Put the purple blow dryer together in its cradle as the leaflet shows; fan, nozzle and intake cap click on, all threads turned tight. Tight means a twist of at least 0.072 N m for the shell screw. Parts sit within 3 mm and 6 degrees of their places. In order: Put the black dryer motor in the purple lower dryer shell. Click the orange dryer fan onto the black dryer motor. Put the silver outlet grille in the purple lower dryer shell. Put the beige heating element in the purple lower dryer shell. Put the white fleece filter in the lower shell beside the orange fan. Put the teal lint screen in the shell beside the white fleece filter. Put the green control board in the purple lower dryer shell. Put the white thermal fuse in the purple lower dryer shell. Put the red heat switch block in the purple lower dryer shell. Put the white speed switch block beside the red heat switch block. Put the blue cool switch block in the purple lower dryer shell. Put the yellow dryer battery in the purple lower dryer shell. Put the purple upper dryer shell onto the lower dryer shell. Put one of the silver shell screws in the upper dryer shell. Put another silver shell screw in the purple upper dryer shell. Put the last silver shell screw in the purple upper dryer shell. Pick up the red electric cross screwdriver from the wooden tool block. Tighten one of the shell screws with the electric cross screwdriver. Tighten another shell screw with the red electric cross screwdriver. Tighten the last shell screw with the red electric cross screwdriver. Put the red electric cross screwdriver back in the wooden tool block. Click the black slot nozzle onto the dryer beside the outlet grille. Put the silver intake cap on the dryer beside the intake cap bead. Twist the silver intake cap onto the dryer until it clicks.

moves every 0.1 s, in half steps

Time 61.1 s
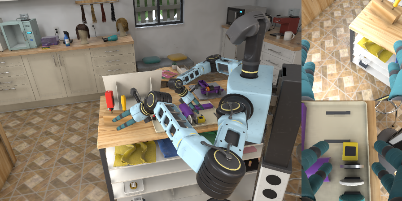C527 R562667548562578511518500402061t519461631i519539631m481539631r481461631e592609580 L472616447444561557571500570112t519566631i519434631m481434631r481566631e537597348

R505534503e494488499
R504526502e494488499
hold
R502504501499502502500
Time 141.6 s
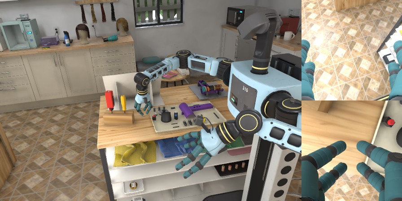C527 R476665539495599513590498544013t519485631i519514631m481515631r481485631e542598573 L520616386421561512515500599112t519566631i519434631m481434631r481566631e631598346

R389496378499452504500
R421496411499464504500
R458498449
hold
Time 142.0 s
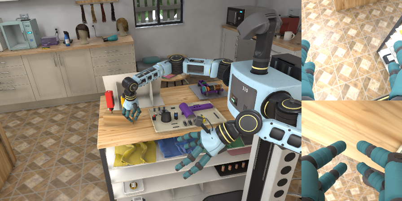C527 R462664523493599511578499562013t519485631i519514631m481515631r481485631e532599556 L520617386422561512515500599112t519566631i519434631m481434631r481566631e631598346

hold
hold
hold
B500501497
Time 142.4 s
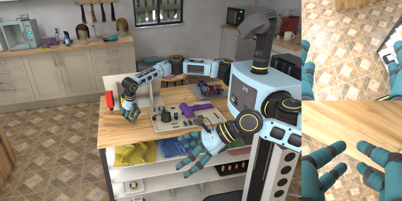C527 R461664522491599511578500563013t519485631i519514631m481515631r481485631e532599555 L520616386421561512515500599112t519566631i519434631m481434631r481566631e631598346

B501503486
B503506472
B505509457
B507511445
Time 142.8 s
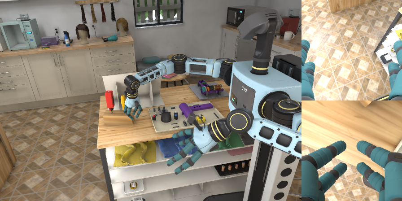C527 R465664532492599511582500557013t519485631i519514631m481515631r481485631e537599559 L513616392423561518523500597112t519566631i519434631m481434631r481566631e621598343

B508513436
B508514430
B508515427
B509515427
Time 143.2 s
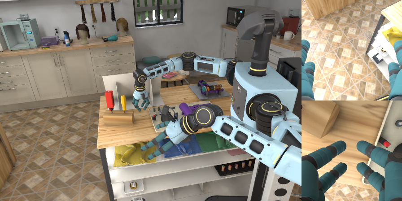C527 R477664556494599513592500539013t519485631i519514631m481515631r481485631e554599569 L496617409428561533542500591112t519566631i519434631m481434631r481566631e592598340

B509514431
B507512438
B506510449
R504498500 B504508462
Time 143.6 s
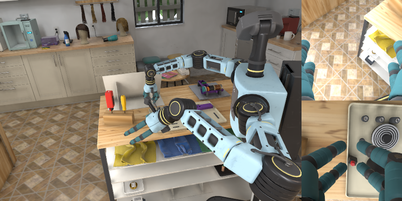C527 R492664576497599514598500522013t519485631i519514631m481515631r481485631e570599574 L484617428435561546558500582112t519566631i519434631m481434631r481566631e565598343

B503505476
hold
hold
hold
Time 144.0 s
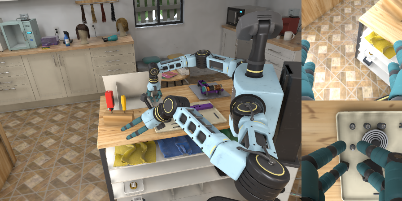C527 R496664580497599514598500518013t519485631i519514631m481515631r481485631e574599575 L482616432437561549561500579112t519566631i519434631m481434631r481566631e559598344

hold
hold
R502506500
R504536499
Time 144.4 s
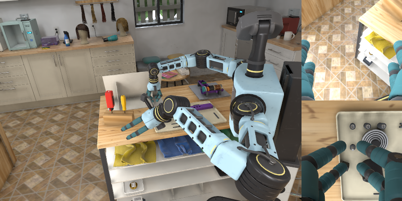C527 R496664580497599514598500518013t519485631i519514631m481515631r481485631e573599575 L482616432437561549561500579112t519566631i519434631m481434631r481566631e559598344

R508570499
R508586501
R506578501
R504552501
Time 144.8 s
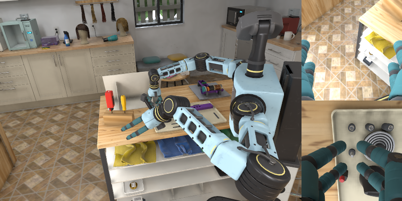C527 R496676580498599514598500518013t519485631i519514631m481515631r481485631e573604574 L482616432437561549561500579112t519566631i519434631m481434631r481566631e559598344

hold
hold
hold
hold
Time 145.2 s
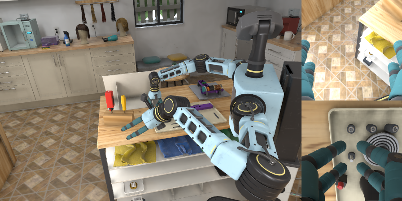C527 R497679580497599514598500518013t519485631i519514631m481515631r481485631e572606574 L482616432437561549561500579112t519566631i519434631m481434631r481566631e559598344

hold
hold
hold
R504498501
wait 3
R502512500498500500500
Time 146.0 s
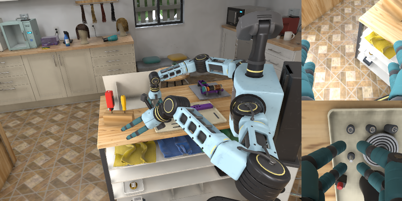C527 R497679580497599514598500518013t519485631i519514631m481515631r481485631e573605574 L482616432437561549561500579112t519566631i519434631m481434631r481566631e559598344

R502522498
R502532498
R502532500498500500500
R502528500
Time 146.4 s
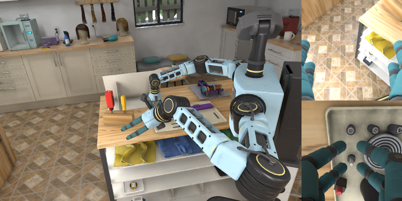C527 R497684580498599513598500518013t519485631i519514631m481515631r481485631e572608573 L482616432437561549561500579112t519566631i519434631m481434631r481566631e559598344

R502520500
R502512500
hold
hold
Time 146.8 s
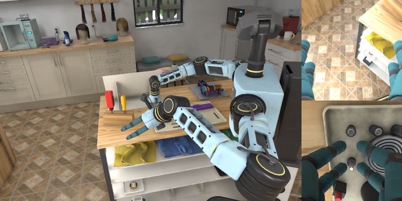C527 R497686580498599512598500518013t519485631i519514631m481515631r481485631e572609573 L482616432437561549561500579112t519566631i519434631m481434631r481566631e559598344

hold
hold
R502498500m500494500r500506500
hold
hold
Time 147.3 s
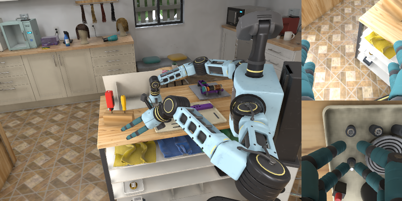C527 R497686580497599512598500518013t519485631i519514631m481511631r481489631e572609573 L482616432437561549561500579112t519566631i519434631m481434631r481566631e559598344

Rm500498500
Rm500498500r500502500
Rm500497500r500503500
Rm500496499
Rm500496499r500504500
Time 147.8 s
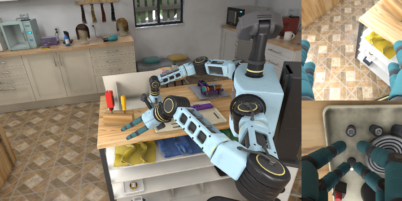C527 R497686580497599512598500518013t519485631i519514631m481510632r481490632e572609573 L482616432437561549561500579112t519566631i519434631m481434631r481566631e559598344

Rm500495498r500505499
hold
hold
R502494500
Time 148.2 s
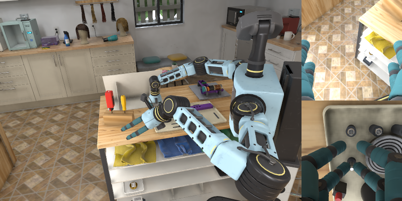C527 R497686580497599512598500518013t519485631i519514631m481510631r481490632e572609573 L482616432437561549561500579112t519566631i519434631m481434631r481566631e559598344

R502486500
R502474500
R504464499
R502454500
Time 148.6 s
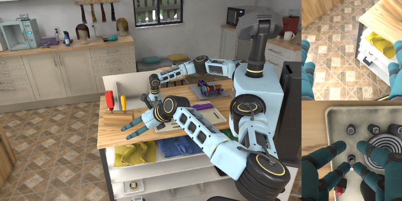C527 R497682580497599512598500518013t519485631i519514631m481510631r481490632e572608573 L482616432437561549561500579112t519566631i519434631m481434631r481566631e559598344

R502452500
R502464500
R502478500
hold
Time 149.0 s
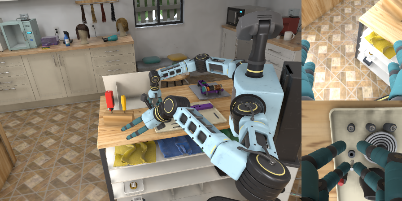C527 R497677580497599512598500518013t519485631i519514631m481510631r481490632e573605574 L482616432437561549561500579112t519566631i519434631m481434631r481566631e559598344

hold
hold
R542492531504500501500
R584486560506500503500
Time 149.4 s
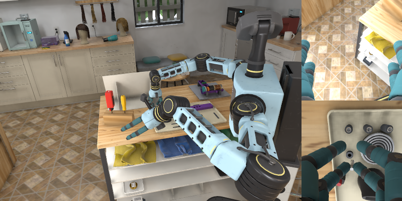C527 R499677582497599513598500518013t519485631i519514631m481510631r481490632e574605575 L481617432437561549561500579112t519566631i519434631m481434631r481566631e559598344

R618480586508500503500
R633480594510500503500
R635480596510500503500
R635480596510500503500
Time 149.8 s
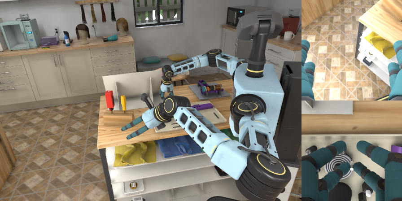C527 R519673597494598519598502518013t519485631i519514631m481510631r481490632e594602586 L482616433437561549561500579112t519566631i519434631m481434631r481566631e559598344

R633480596510500503500
R633478596510500501500
R635480596510500501500
R635480596510500503500
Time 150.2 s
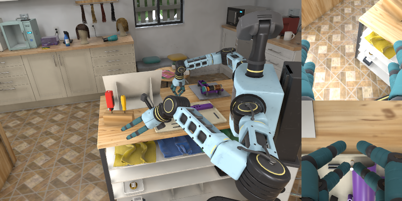C527 R540670612493597524598503518013t519485631i519514631m481510631r481490632e616602590 L482616433437561549561500579112t519566631i519434631m481434631r481566631e559598344

R635480596512500502500
R633478596512500502500
R633478594512500502500
R633478594512500502500e598516465
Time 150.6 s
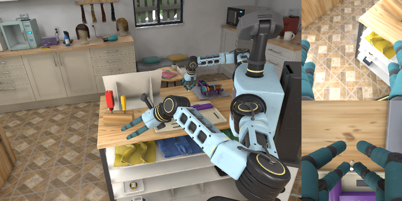C527 R562667628490595530598504519013t519485631i519514631m481510631r481490632e636603587 L482616433437561549561500579112t519566631i519434631m481434631r481566631e559598344

R633480594512500502500e588516465
R633480594510500503500e580522462
R633480594510500503500
R630482590510500503500
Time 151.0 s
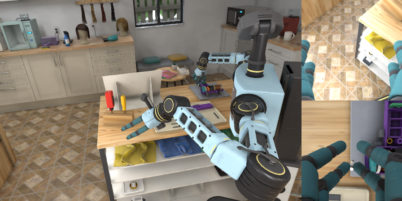C527 R583664644489593536598505519013t519485631i519514631m481510631r481490632e650606581 L482616433437561549561500579112t519566631i519434631m481434631r481566631e559598344

R617492582510500501500
R597506568510500501500
R566524544
R535538524
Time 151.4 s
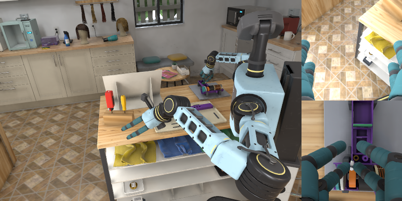C527 R597665654488591540598505520013t519485631i519514631m481510631r481490632e656607577 L482616433437561549561500579112t519566631i519434631m481434631r481566631e559598344

R515546508e502506498
R506546501e498508500
R502534498
hold
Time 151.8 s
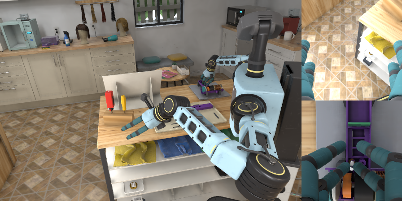C527 R598672655488591540598504520013t519485631i519514631m481510631r481490632e656608577 L482616433437561548561500579112t519566631i519434631m481434631r481566631e559598344

hold
hold
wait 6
R499498496502500502500
R499500494
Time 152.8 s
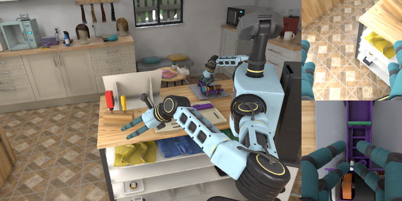C527 R598673655488591540598504520013t519485631i519514631m481510631r481490632e656608577 L482616433437561548561500579112t519566631i519434631m481434631r481566631e559598344

R501502494502500502500
R501502494502500502500
R501502494
R501502494
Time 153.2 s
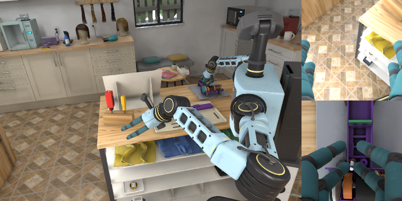C527 R598673654487590542598505520013t519485631i519514631m481510631r481490632e657608577 L482616433437561548561500579112t519566631i519434631m481434631r481566631e559598344

R501502494
R501502494
hold
hold
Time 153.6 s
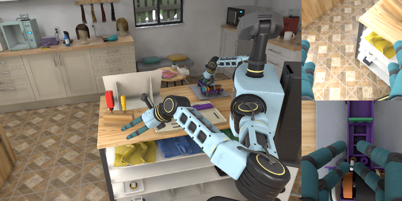C527 R598674654487590542598505520013t519485631i519514631m481510631r481490632e657608577 L482616433437561548561500579112t519566631i519434631m481434631r481566631e559598344

hold
hold
R502498502496500499500
R501500504490500499500
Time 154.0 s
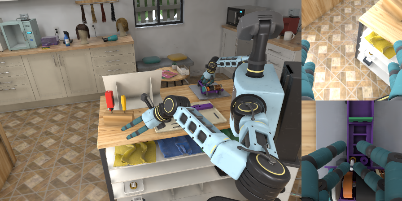C527 R598674654487590541598505520013t519485631i519514631m481510631r481490632e657608577 L482616433437561548561500579112t519566631i519434631m481434631r481566631e559598344

R499500506486500500500
R499500506486500498500
R499500506486500498500
R501500504486500498500
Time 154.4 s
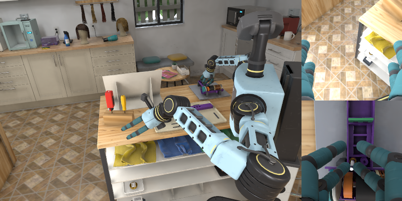C527 R598674655488593534598506519013t519485631i519514631m481510631r481490632e654608579 L482616433437561548561500579112t519566631i519434631m481434631r481566631e559598344

R501500504486500498500
R501500504486500498500
R501502504486500498500
R501502504486500498500
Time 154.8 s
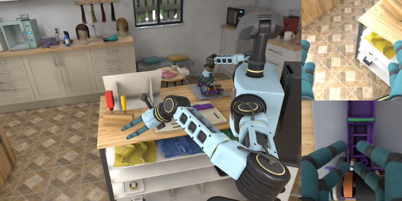C527 R598675655489596526598506519013t519485631i519514631m481510631r481490632e650607581 L482616433437561548561500579112t519566631i519434631m481434631r481566631e559598344

R498502502486500498500
R500502502486500498500
R500502502488500498500
R500502502490500497500
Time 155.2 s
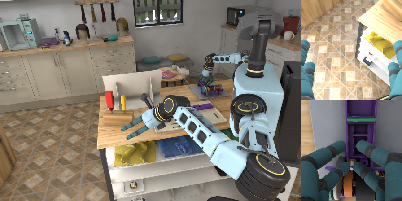C527 R598675656490598518598506518013t519485631i519514631m481510631r481490632e645606584 L482616433437561548561500579112t519566631i519434631m481434631r481566631e559598344

R500502502
R500504500496500499500
R502506500
R502508498
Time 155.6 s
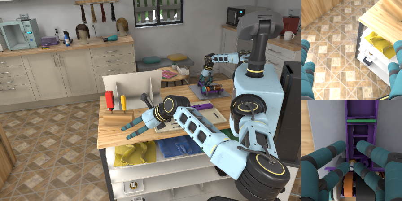C527 R598676656491599515598506518013t519485631i519514631m481510631r481490632e642606585 L482616433437561548561500579112t519566631i519434631m481434631r481566631e559598344

hold
hold
hold
hold
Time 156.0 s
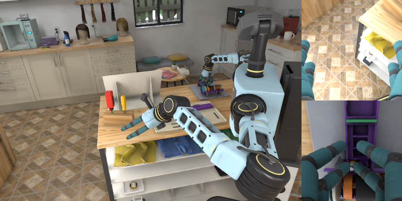C527 R598677656491599515598506518013t519485631i519514631m481510631r481490632e642606585 L482616433437561548561500579112t519566631i519434631m481434631r481566631e559598344

Rm500507500r500492500
Rm500508499
Rm500508499r500492499
Rm500509500r500497500
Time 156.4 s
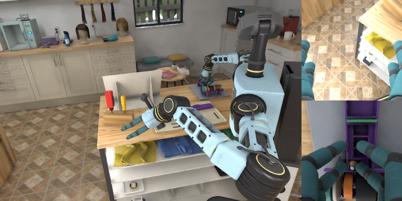C527 R598677656491599515598506518013t519485631i519514631m481514630r481484632e642606585 L482616433437561548561500579112t519566631i519434631m481434631r481566631e559598344

Rm500508502r500501500
Rm500506503r500503500
Rm500500502r500503500
Rm500496502
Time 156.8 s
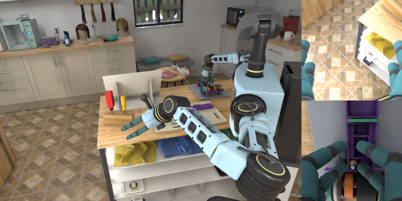C527 R598677656491599515598506518013t519485631i519514631m481515631r481485632e642605585 L482616432437561549561500579112t519566631i519434631m481434631r481566631e559598344

R502502500m500493501
Rm500493501
Rm500497501
Rm500503500
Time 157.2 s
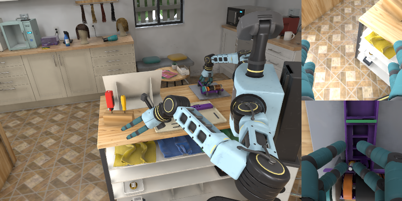C527 R598677656491599515598506518013t519485631i519514631m481509632r481486632e642606585 L482616433437561548561500579112t519566631i519434631m481434631r481566631e559598344

Rm500508499
hold
Rm500507498
Rm500508499
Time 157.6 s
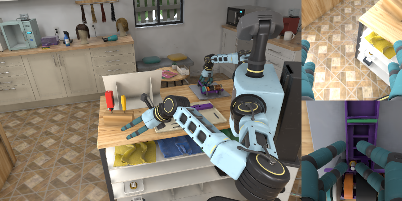C527 R598677656491599515598506518013t519485631i519514631m481514630r481486632e642605585 L482616433437561548561500579112t519566631i519434631m481434631r481566631e559598344

Rm500508501
R502496498m500507503
R502486498m500501503
R502472498m500495502
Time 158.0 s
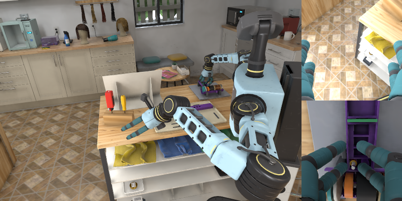C527 R598676656491599515598506518013t519485631i519514631m481518631r481486632e642605585 L482616433437561548561500579112t519566631i519434631m481434631r481566631e559598344

R502454498m500493501
R502444498m500497500r500499500
R502456498m500501500
R502474498r500499499
